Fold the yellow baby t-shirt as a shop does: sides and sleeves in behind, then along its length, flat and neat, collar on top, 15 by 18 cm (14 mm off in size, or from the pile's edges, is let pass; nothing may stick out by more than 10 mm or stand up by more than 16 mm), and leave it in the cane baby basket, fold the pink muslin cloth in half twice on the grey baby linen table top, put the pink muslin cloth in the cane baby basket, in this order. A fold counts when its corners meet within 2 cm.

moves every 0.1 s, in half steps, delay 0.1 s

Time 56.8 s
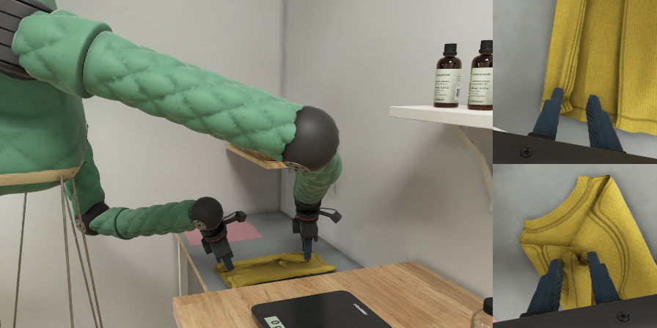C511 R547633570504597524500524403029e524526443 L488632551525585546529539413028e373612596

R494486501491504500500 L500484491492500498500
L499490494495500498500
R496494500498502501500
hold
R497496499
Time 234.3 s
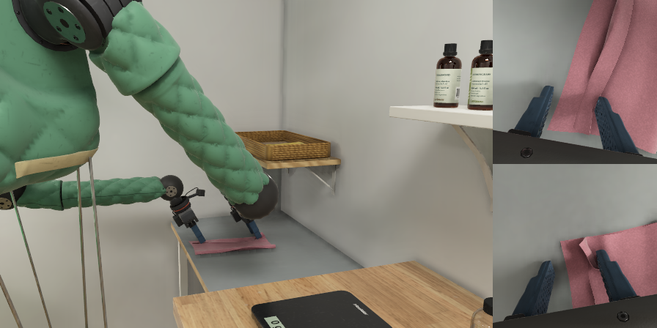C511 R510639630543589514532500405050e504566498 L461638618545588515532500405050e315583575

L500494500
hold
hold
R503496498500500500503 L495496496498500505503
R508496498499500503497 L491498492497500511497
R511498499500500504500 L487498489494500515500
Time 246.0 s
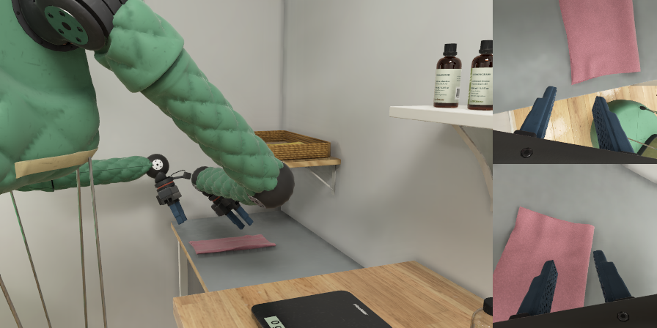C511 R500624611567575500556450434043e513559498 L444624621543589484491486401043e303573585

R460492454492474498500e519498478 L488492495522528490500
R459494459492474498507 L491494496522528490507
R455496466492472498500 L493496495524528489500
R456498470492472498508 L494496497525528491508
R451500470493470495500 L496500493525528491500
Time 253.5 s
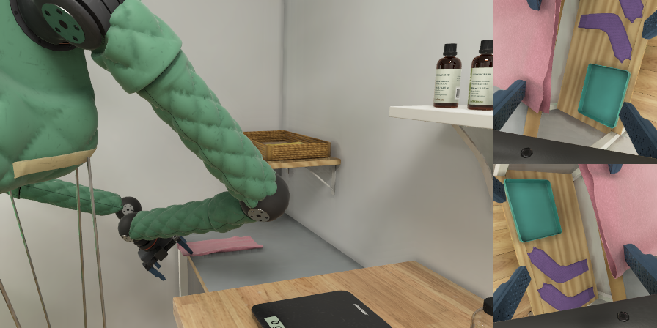C511 R444650587552574543572435524110e510566492 L437649608567574497428565475110e284565584

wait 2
R501498497500500500492 L501498497501500502492
R502496499 L503490498
R504492500500500500478 L508482498500500500478
R507490501499500503500e507490508 L517476502
R513492502499500503485 L526478506500500500464
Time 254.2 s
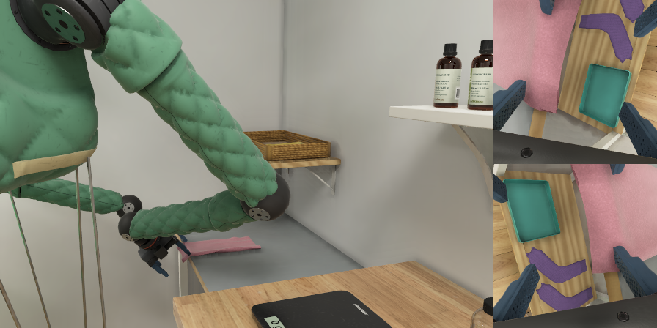C511 R445649587552574543572435524088e510565492 L438648608567574497428565476109e284565585

R516486505 L533478509
R515488503499500503488 L533482509501500502463
R518486504 L527484508
R513490502500500500491 L524486505500500500490
R515488503 L518486504
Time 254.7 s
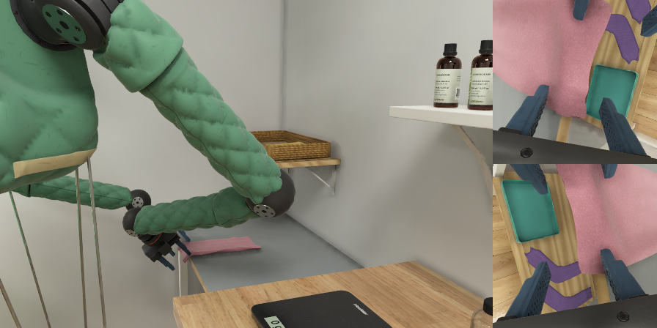C511 R448646588552574543573436524051e513563492 L445644611567574497427564476051e290566587

R513490502500500500492 L513488502500500500497
R513488502 L506492499
R510490501500500500492 L503494498500500500492
R510490501 L501494497
R507490501501500502491 L498492497500500500489
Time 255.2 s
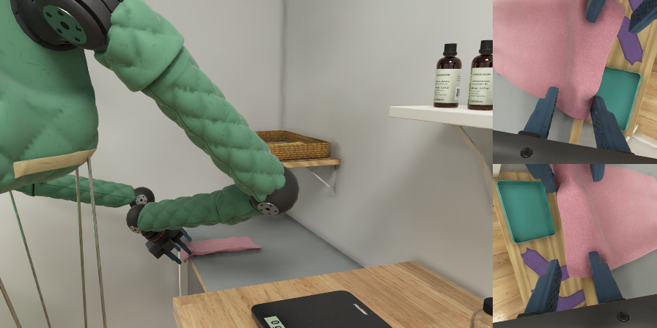C511 R450644589552574542572435524033e515562492 L448642612567574496427564476039e292567588

R505488502 L498490497
R504488500500500500490 L495490496500500500490
R504486500 L495490496500500500490
R506486499500500500493 L495490496500500500491
R506486499 L495492496500500500491
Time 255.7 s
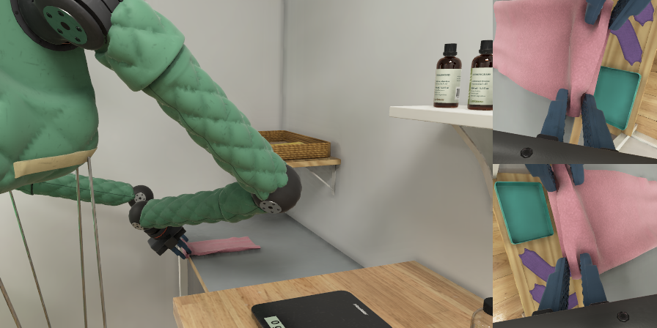C511 R452641590552574542572435524009e517560491 L447640611567574496427564476018e291566588

R506488499500500500495 L495492496500500500491
R503490498500500500495 L497492495500500500495
R503492498 L500492496500500500495
Re502492508 L501494497502500499495
hold
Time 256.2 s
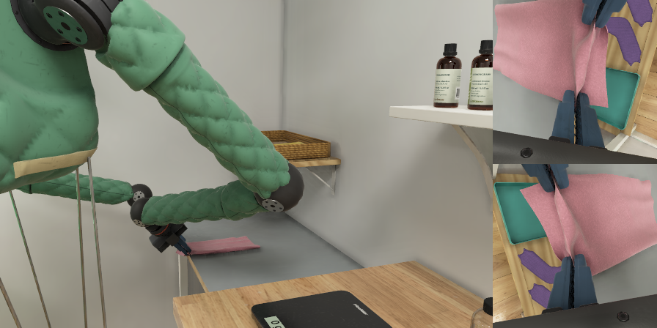C511 R453639590552574542573436524002e518559491 L446639611567574496427564475002e290565588

hold
hold
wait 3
R499498498500500500513 L498498497500500500513
R499500498500500500533 L498498497500500500533
R495502496 L495500496
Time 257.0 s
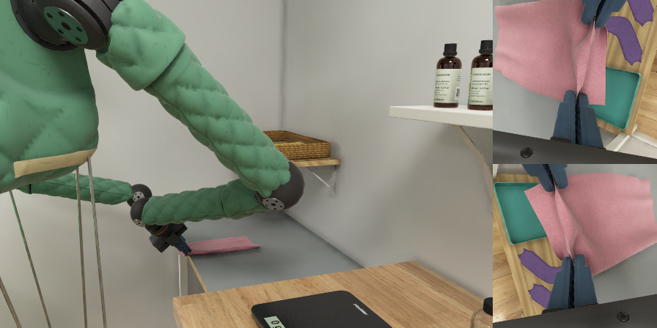C511 R453639590552574542573436524002e518559492 L446639611567574497428565476008e289565588

R493504495500500500540 L493504495501500502536
R490508494500500500525 L490508494
R490510494500500500522 L490510494500500500515
R489512492 L490512494
R490514494 L492512493e503508494
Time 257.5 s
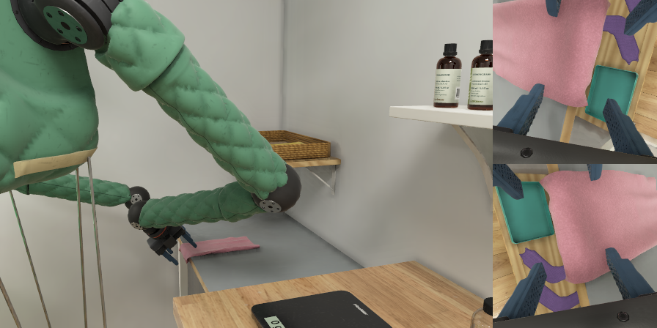C511 R451641589552574542573436524070e516560492 L444642610567574496427564476070e288565587

R493514495 L494512494
R496510497 L495512496
R498508497 L496510497
R499508498 L498508497
R501506497 L501506497
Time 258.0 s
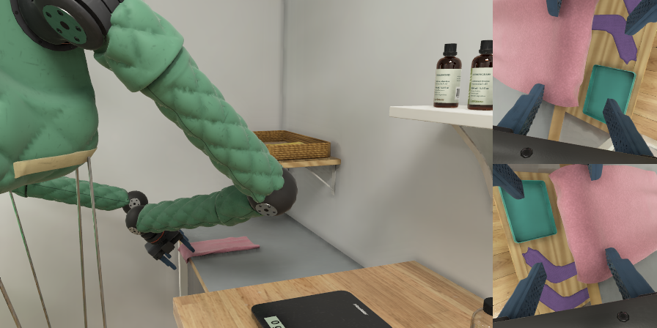C511 R449645589552575542573436525070e514562492 L442645610567574496427564476070e288566586

R501504497 L501504497
R501502497 L501502497
hold
R503498498 L503498498
R506498499 L507498501
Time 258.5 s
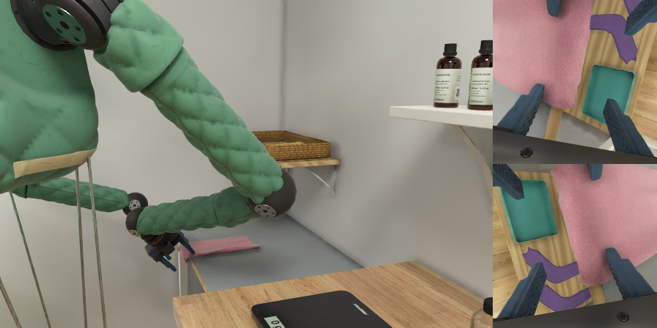C511 R449646589552574542573436524070e514563492 L442646610567574497428565476070e288566586

R510498501 L512498500
R511498503 L514498501
R513498502 L515498503
R513498502 L515498503
R513498502 L513498502
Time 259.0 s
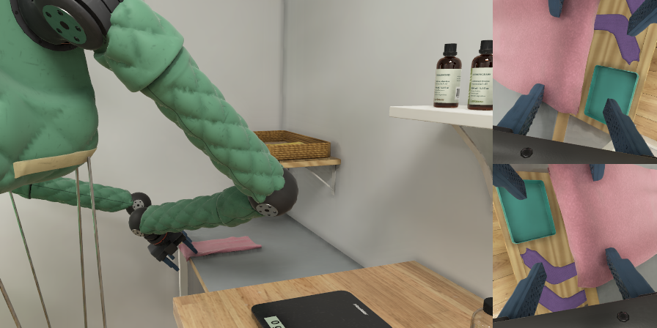C511 R452646589552574542573436524070e515562491 L445646611567574497428565476070e291567586

R510498501e504492507 L512498500
L507498501
hold
hold
hold
R501494497 L500494496
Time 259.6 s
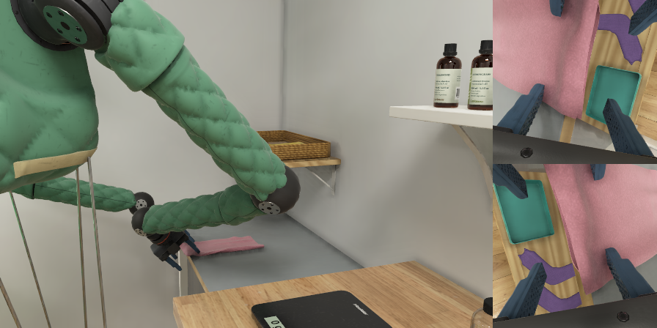C511 R453646590552574542572436524070e516561491 L447646612567574497428565476070e293568587

R502490499 L501490497
R504488500 L504486500
R506486499 L506486503
R513488499 L510488506
R520490503 L513490507
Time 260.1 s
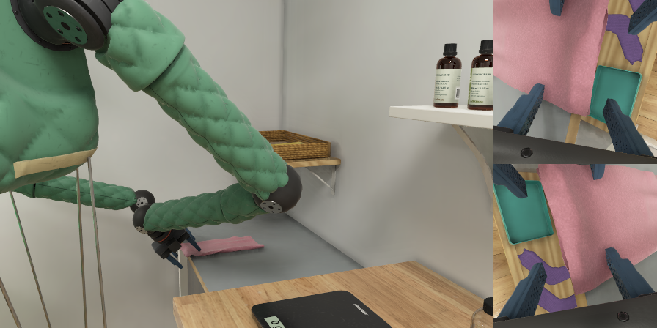C511 R455644590552574542573436525070e517560491 L448644612567574496427564476070e293567587

R520490503 L513488507
R516490500 L512488505
R509490500 L508488502
R504488500 L504488500
R502484499 L502484499
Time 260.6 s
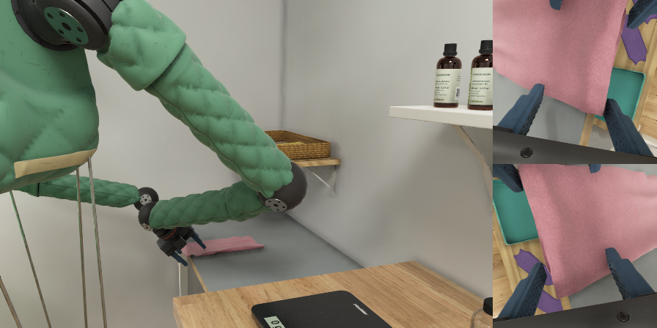C511 R458643591552575542573436525070e519559490 L451642614567574496427564476070e295567589

R501482497 L501482497
R501482497 L500482496
R499482498 L498484497
R499482498e503490510 L499484498
R499482498 L499482498
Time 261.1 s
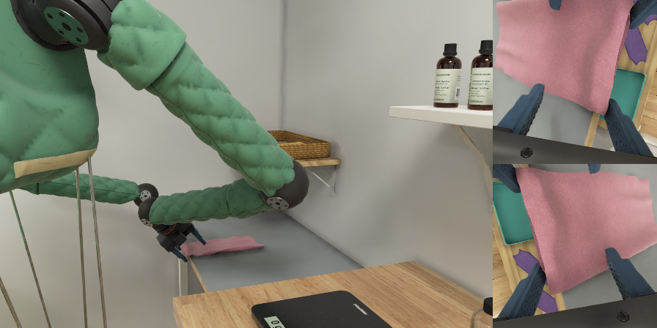C511 R458639591552575542573436525070e520558490 L451639614567574497427564476070e294566589

R502484499 L501482497
R501488497 L501486497
R501488497 L502488499
R501492497
R501494497 L501494497
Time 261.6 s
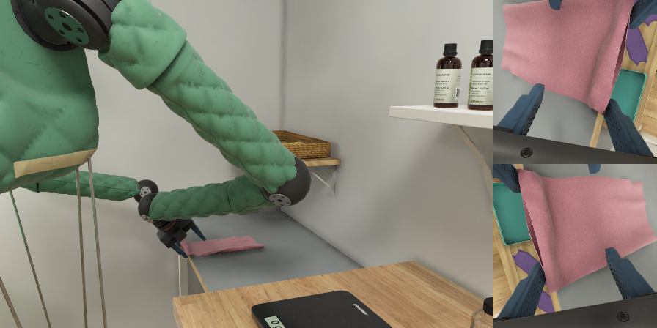C511 R458636591552574542573436524070e522556491 L451636614567574497427564476070e294565590

hold
hold
hold
Le511516487
Le511534466
Le514546451
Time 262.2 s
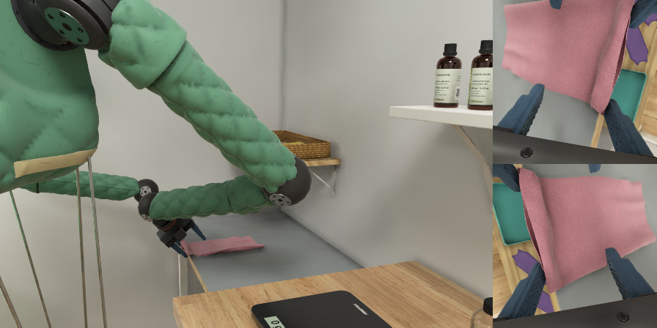C511 R458636591552575542573436525070e522556491 L451636614567574496427564476070e294566589

Le517548445
Le521548440
Le524548441
Le524544445
hold
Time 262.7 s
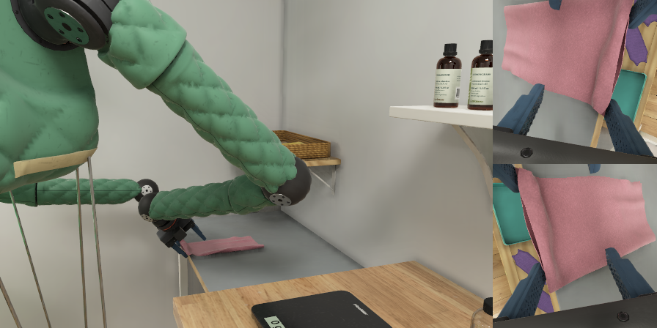C511 R459636591552574542573436524070e522556491 L451636614567574496427564476070e296578574

hold
hold
hold
hold
R498496497503500494503 L500496496502500495503
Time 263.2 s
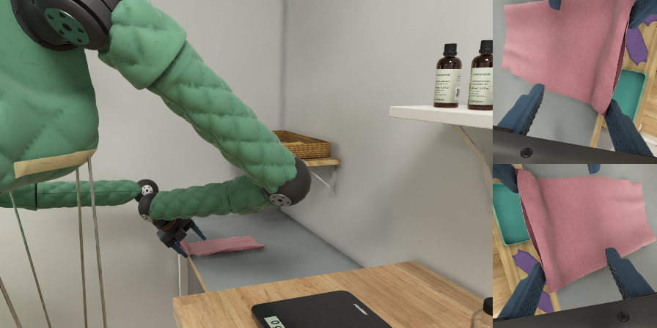C511 R458636591552575542573436525070e522556491 L451636614567574496427564476070e297581570

R495496496505500488492 L497496495505498488493
R493498495508500482500 L492498493508498482500
R491498496509500474483 L491498492509500474490e477504476
R490500494510500469500 L489498492510502469500e476502477
R490500494511500466494 L489500492511500466493e472496483
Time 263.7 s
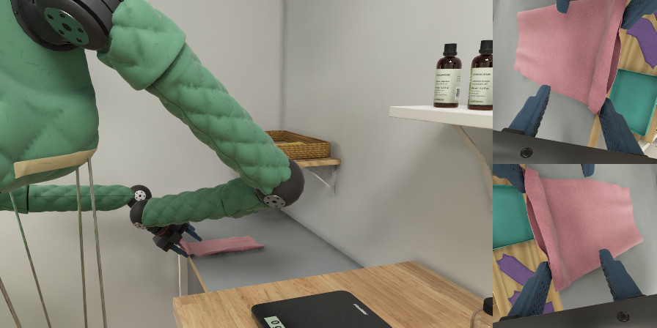C511 R457636591562564546562424521056e518557494 L449636613577563500438576479056e292581566

R489500492513500465500 L490500494513500465500e475490496
R490502494513500465496 L490502494513500465497e479488503
R493502495511500471500 L492500498510500469500
R495500496508500477500 L494502497508498477500
R497498495505500484500 L497498495507498484500
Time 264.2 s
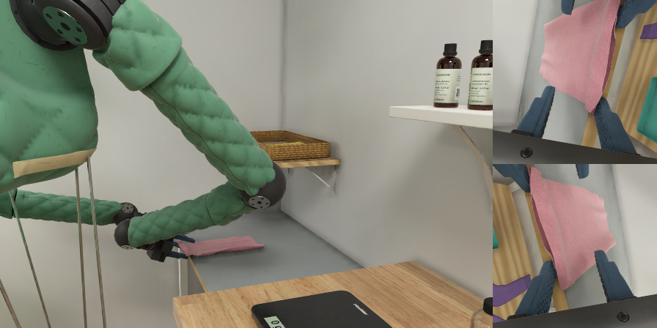C511 R455637590577539551538409513046e509560501 L447637613592539505462591487046e285579563

R497498495504500491500 L499498494504500491500
L501496497502500495500
R501498497501500497503 L501498497501500497503e509508495
Le507502505
R500498500500500500500
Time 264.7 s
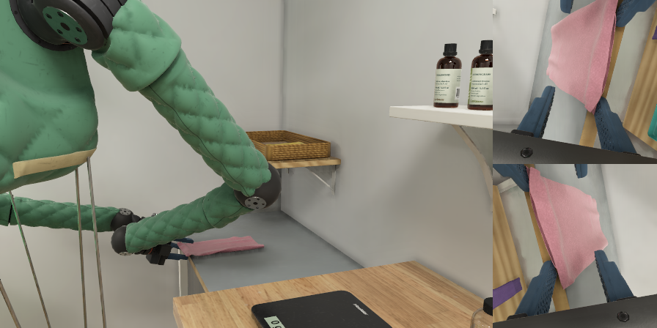C511 R454637590579533552532406511049e506561502 L446637612594533506468594489046e285583557

R499498498501500502496
L500496496500500500503
R501496497500500500500 L500496496500500500503
R501496497 L501496497500500500495
hold
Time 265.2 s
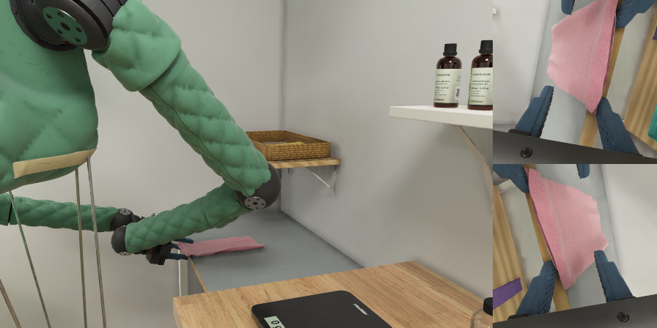C511 R454637590579533552532406511045e506561502 L446637612594533506468594489044e285582557

hold
hold
R499500498500500500491 L498500497501500502491
R498504497500500500481e493498508 L499502494501500502481
R498506497 L497504495
R498506497500500500490 L497506495500500500490
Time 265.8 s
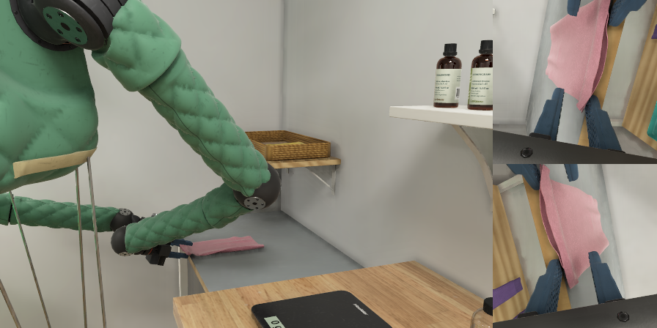C511 R454638590579533552532406511026e506561503 L446637612594533506467594489025e285582557

R496506497 L497506495
R496506497500500500492 L498506497500500500493
R496504497 L498506497
R498504497500500500495 L498506497500500500495
R498504497 L498504497
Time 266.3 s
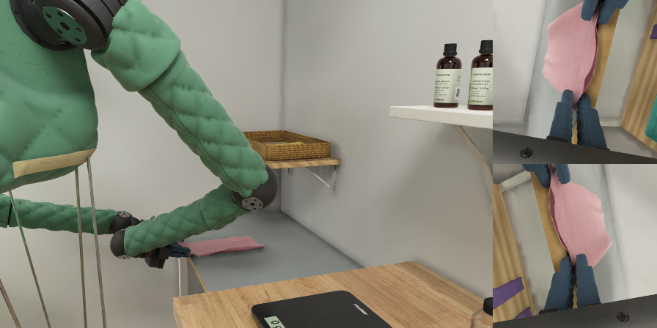C511 R453640590579533552532406511006e504562503 L445640612594533506468594489007e286583555

R498504497 L498504497
R498502497
hold
hold
R495498496500500504500 L496496497499500503500
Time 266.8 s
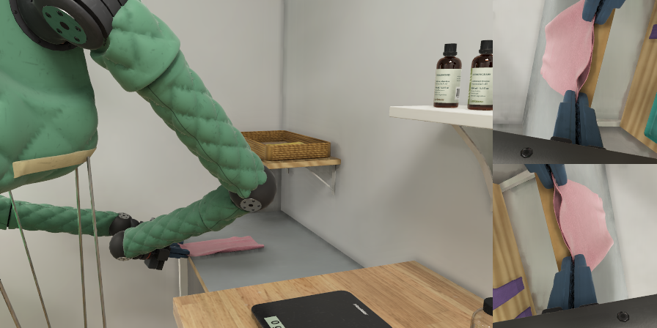C511 R453641590579533552532406511002e503563503 L445641612594533506468594489002e286584554

R493494495499500507500 L493492495498500505500
R489490492497500511500 L487488493497500511500
R483484491495500512500 L484484493496500514500
R481482490494500515500 L480480493495502516500
R478482489494500517500 L478480489494502517500e476452564
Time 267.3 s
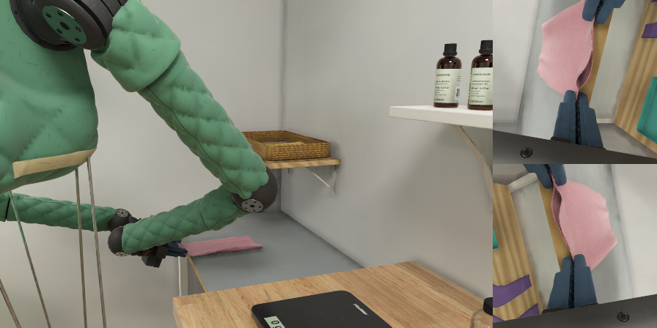C511 R450639589577539551538408513002e505563502 L443639611592539506462592487002e281578563

R480484488495500519500 L477480488494502517500e482466542
R477484488495500519500 L477482488494500517500e486480520
R476482490495500519500 L477484488495500519500e490492503
R475484489495500519500 L477484488493500520500e493494499
R476488490493500520500 L475488489493500520500e494496501
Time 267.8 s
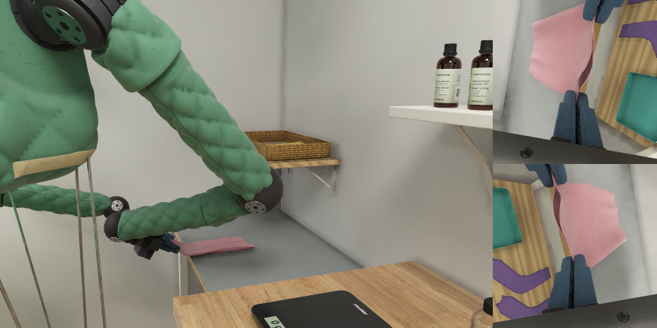C511 R444636587569553549552416517002e507563499 L437636609585553503448584483002e275570570

R475492489493500520500 L475492489493500520500e496494505
R476494490493500520500 L476492490495500519500
R475496489493500520500 L474494491493500520500
R476496490494500517500 L476496490495500519500
R479498491495500516500e501502497 L481498490495500516500
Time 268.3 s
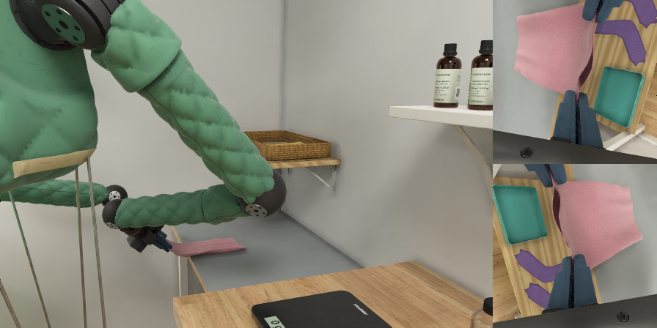C511 R438634585559568545566428522002e509564495 L430634607574567499435572478002e272568570

R484498493498500513500 L485498490496500514500
R489498492498500508500 L489496492496500509500
L495496496498500505500
R498496497499500503500
hold
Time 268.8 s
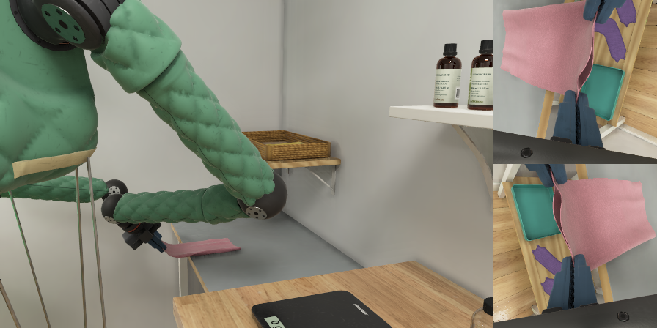C511 R434634583552574543572435524002e509565494 L426634606567574497428564475002e272567571

R501498497
hold
hold
R501488497499500503500 L500490496499500503500
R501478497498500505500 L501480497497500506500
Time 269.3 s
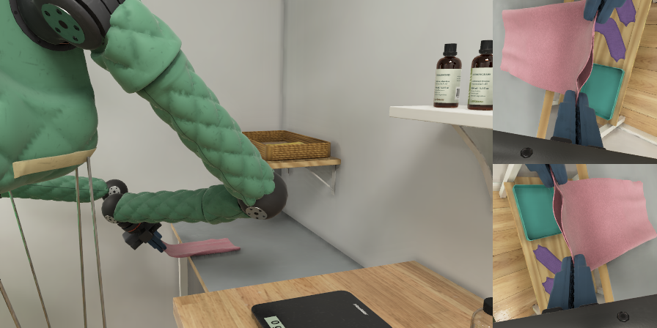C511 R434634583551574543573436524002e509565494 L427634606567574497427564475002e272567571

R504468500497498511500 L502468499495502512500
R507462501496498514500 L507460501494502515500
R518456504495500516500 L517454502493502516500
R526458506495500516500e536476491 L526456506494500517500
R538462511496500518500e541470488 L533460509494500517500
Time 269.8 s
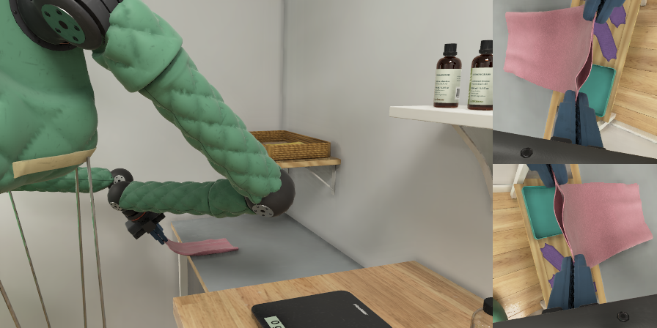C511 R435627584544580541578444526002e514562491 L428627606559580493422556473002e275565577

R540466514496498518500 L538468511492502518500
R545472514496498518500 L541472511492502518500
R544478512496500518500 L542478513493502520500
R549482514496500518500 L545480514492500518500e582516532
R549486514496500518500 L546484513492500518500
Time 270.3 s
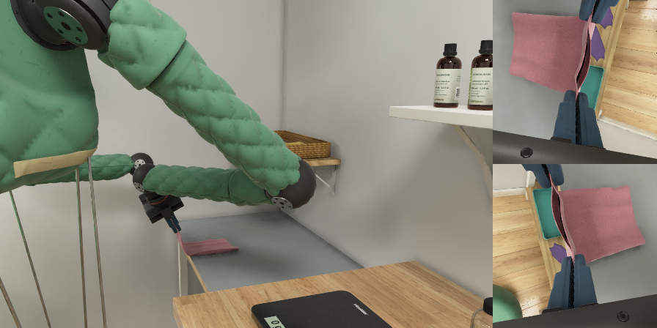C511 R446619588530587538586458529002e525556486 L438619609546588487413541471002e290567586

R551490517496498518500 L546490513492500518500
R550496515495500519500 L545494514495500519500
R550500515495500519500 L546500513494502517500
R549504514496500518500e525480484 L546504513492500518500
R547510515496498518500 L543510515492500518500
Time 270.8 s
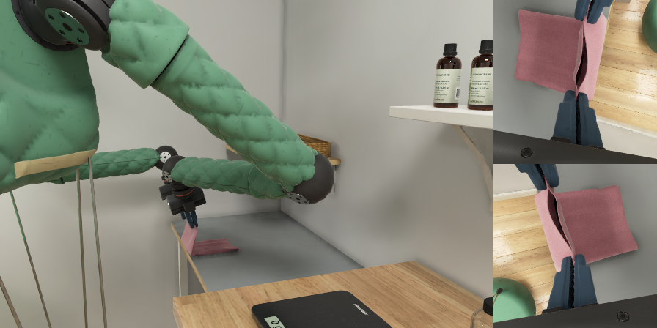C511 R459618592515593534592474530002e533551479 L450618613531593481408524469002e310569593

R549514514496500518500 L542514513493500520500
R546520513496500518500 L542518513494500517500
R544522512496500518500 L541522511494500517500
R544524512496500518500 L538524511492500518500
R538528511496500518500 L537526509493500520500
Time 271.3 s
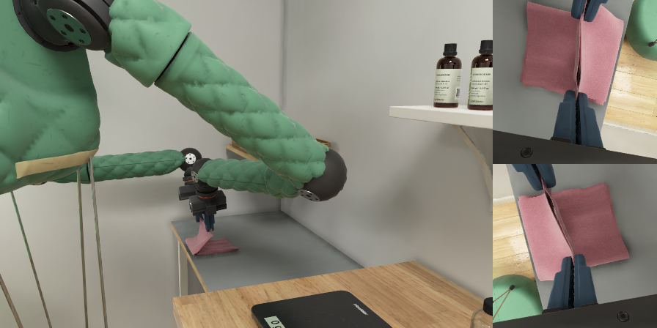C511 R471623596500595531594490531002e537548474 L461623618516595474405507468002e330569597

R538532511496500518500 L535530510495500519500
R535532510495500519500 L534532511494500517500
R529532507495500516500 L527532508493500516500
R524528505496500514500 L524528505494500515500
R516520505499500510500 L516520505497500511500
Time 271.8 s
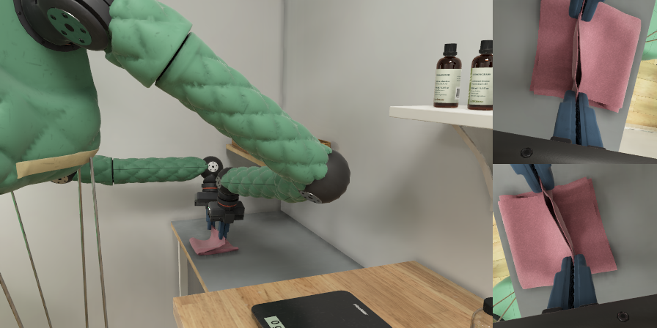C511 R481631599485595527595506531002e538549472 L470632620500594467406489468002e350568598

R511512503499500507500 L509512504498500508500
R504506500 L503506501
hold
hold
hold
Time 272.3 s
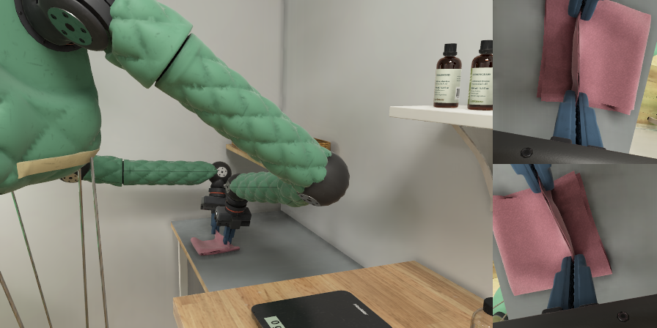C511 R484635600480594526594512531002e537550471 L473635621494594465407482469002e357567598

hold
hold
R497498499
R496498500 L498498501
hold
hold
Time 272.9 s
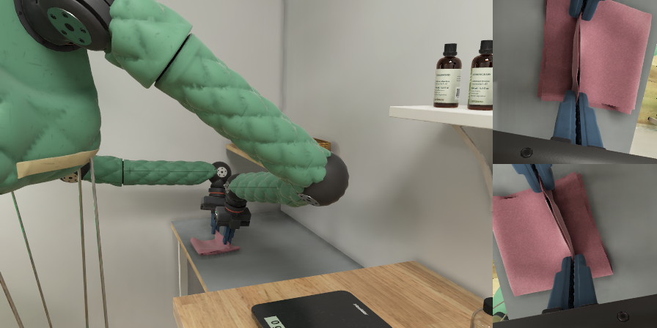C511 R484635600480594526594512531002e537550471 L473636622494594465407483469002e357567598

hold
R503498501 L500498500
R506498503 L503498501
R509500504501500497500 L506500503499500503500
R512500505502500495500 L508500502
R512500505502500495500e496494518 L508502502499500503500
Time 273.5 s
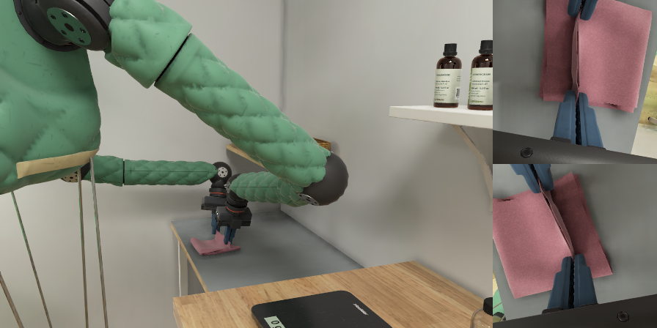C511 R485636601480594526594511531002e537550472 L473636622494593465407482469002e358567598

R513500507 L506502503499500503500
R512500505501500497500 L506500503499500503500
R508500502501500497500 L504500503
R503498501 L503498501501500502500
hold
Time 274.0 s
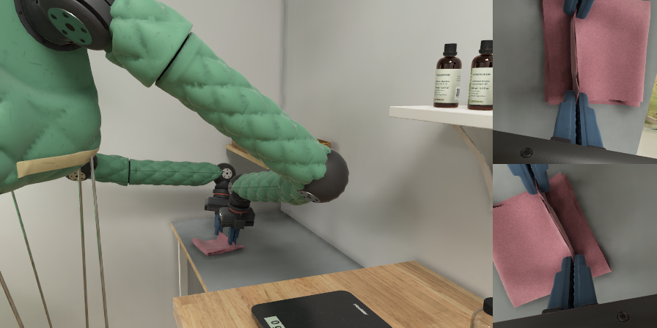C511 R488637603483595527595508532002e537548473 L475637623492593464407480469002e362566598

hold
hold
R495488498501500497500 L494490497501500497500
R491480496501498497500 L490480494503498496500
R484468493502496495500 L484470493505498493500
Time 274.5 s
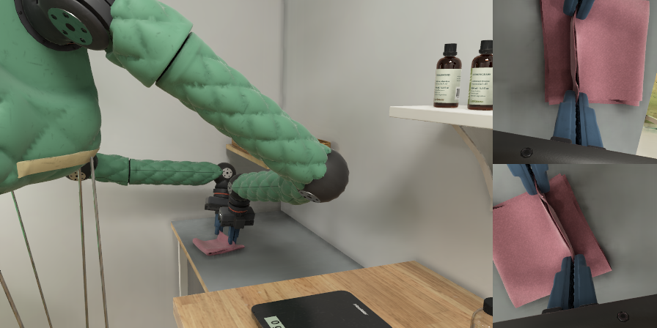C511 R488635603484595527595506532002e537548473 L475636623492593465407480469002e362566598

R481462490501496493500 L482462492504496491500
R476456490501496493500 L475458489506496490500
R474452487501496493500 L470454487508496489500
R471452484501496493500 L468456484507496487500
R466454485500496491500 L465458483505496488500
